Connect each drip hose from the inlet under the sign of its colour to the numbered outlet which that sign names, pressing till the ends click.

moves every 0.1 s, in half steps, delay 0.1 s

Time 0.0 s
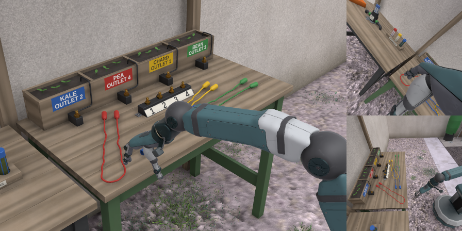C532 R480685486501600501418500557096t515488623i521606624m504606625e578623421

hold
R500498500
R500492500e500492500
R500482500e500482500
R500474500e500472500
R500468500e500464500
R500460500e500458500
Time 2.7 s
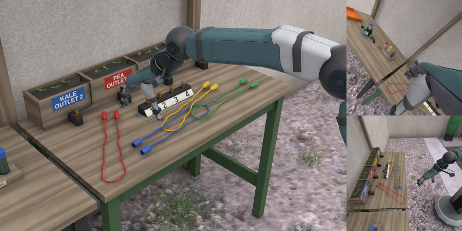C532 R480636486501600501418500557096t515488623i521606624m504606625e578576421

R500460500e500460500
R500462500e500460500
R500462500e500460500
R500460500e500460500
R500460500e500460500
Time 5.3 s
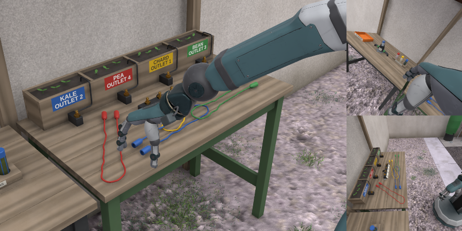C532 R481640439483597483420496560081t515500625i521595626m504598625e586546407

R499560391484496509500t500499499i500499499m500495500
R500560389484496509500t500497499i500501499m500495500
R501560392482496508500i500496500m500495500
R501562392482496506500t500503500i500495500m500495500
R501562392482496506500t500503500i500496500m500495500
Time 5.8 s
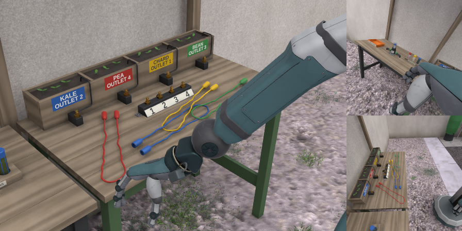C532 R481657411476592469419498559071t515504625i521590625m504590625e581548403

R499560391482494506500t500503500i500496500m500495500
R501560392483494504500t500503500i500495500m500495500
R501560392481494504500t500503500m500495500
R501562392481494504500t500503500i500495500m500496500
R501562392481494504500t500508500i500495500m500495500
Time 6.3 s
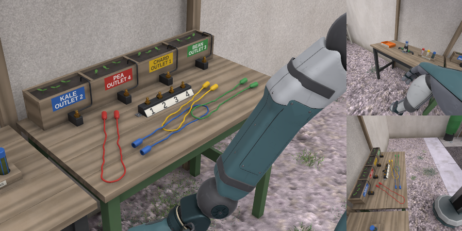C532 R481673382473584454416504555060t515508625i521583625m504583625e567554396

R499560391479494502500t500503500i500495500m500496500
R501560392480496500500t500508500i500495500m500495500
R503560394480496500500t500504500i500496500m500496500
R501558400482496500500i500496500m500496500
R500550414484496501500t500504500
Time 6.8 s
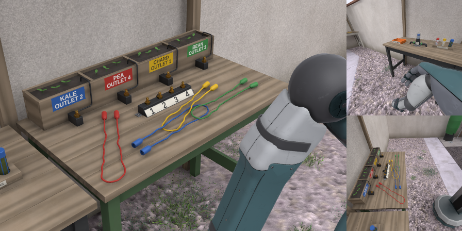C532 R482689354475574438414512549045t515516625i521576626m504576625e552567383

R501540431488496499500t500511498i500493499m500497499
R500526451490498500500t502524495i500485497m500492498
R501518469t500506499i500496500m500497500
R501508484t499494501i500505501m500501501
R501502494498500500500
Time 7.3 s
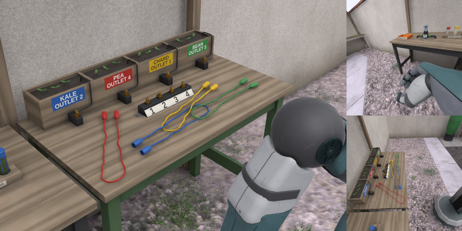C532 R482699337477567430413517545018t516533622i521564624m504569624e546577373

hold
hold
hold
B502500495
B504500487
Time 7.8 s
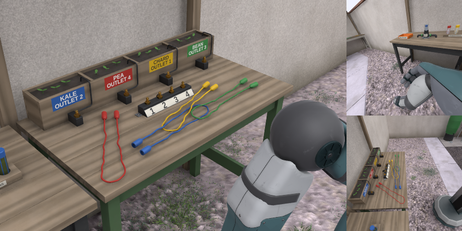C532 R482699336477567429413518545036t514521624i521573625m504572625e546577372

B508500476
R497500503 B511500467
B514499458
R500500502 B516499450
R502500502500500500500 B519499444
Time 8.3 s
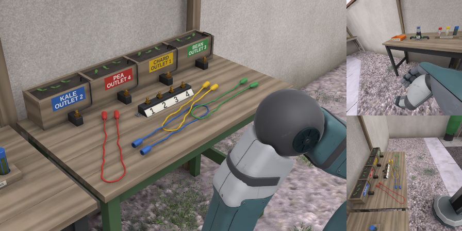C532 R473699353470567432417518554036t514521624i521573625m504572625e541577383

B521499438
R500500502 B523499431
B525498426
B526498422
B527498420
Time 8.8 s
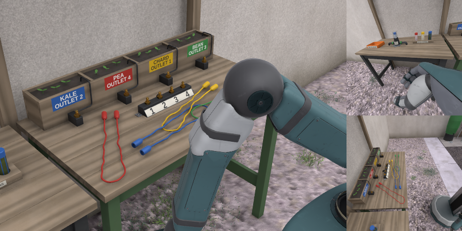C532 R460699397455567441433518572036t514521624i521573625m504572625e532577410

R502498502 B527498420
B528498418
B527498419
B527498421
B525498425
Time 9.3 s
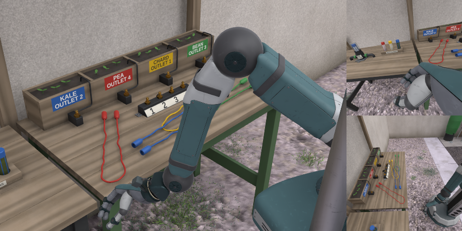C532 R459699456439567458458518589036t514521624i521573625m504572625e532577446

B524498429
R500500500 B522498434
B520498441
B518499448
B515499455
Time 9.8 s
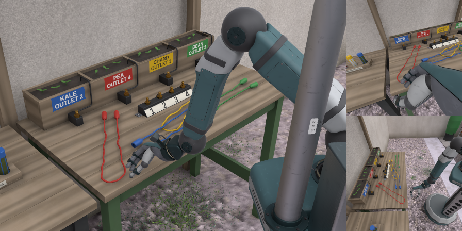C532 R472699505430567475482518597036t514521624i521573625m504572625e540577476

B512499463
R500498498 B509499472
B507499482
R500500498 B503499491
R498500498 B504499497
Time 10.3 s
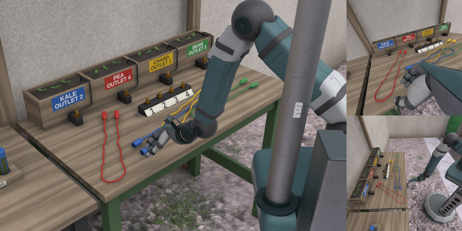C532 R483699526427567484494518598036t514521624i521573625m504572625e547577489

B511499499
B522499501
B532500503
B541500505
B549500504
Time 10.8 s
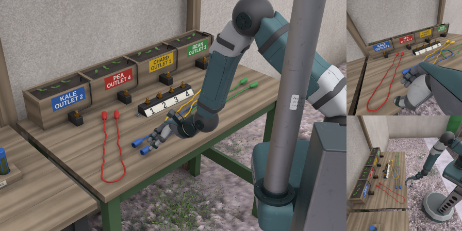C532 R484699536427567484495518598036t514521624i521573625m504572625e548577498

B556500503
B562500503
B566500502
B568500502
B569500502
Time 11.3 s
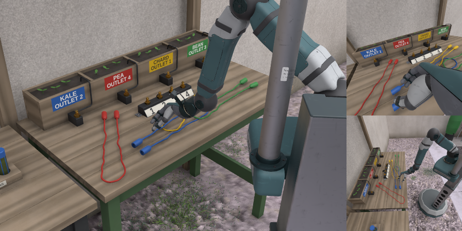C532 R486699566427567484495518598036t514521624i521573625m504572625e550577529

B568501502
B565501502
B560501501
B555500500
B548500500
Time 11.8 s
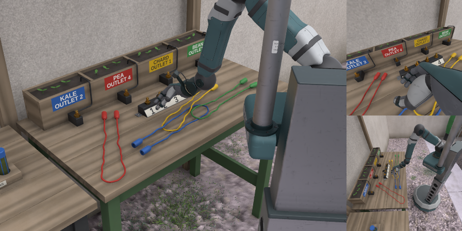C532 R488699601427567484495518598036t514521624i521573625m504572625e552577564

B540500500
B530500501
B520500500
B510500500
hold
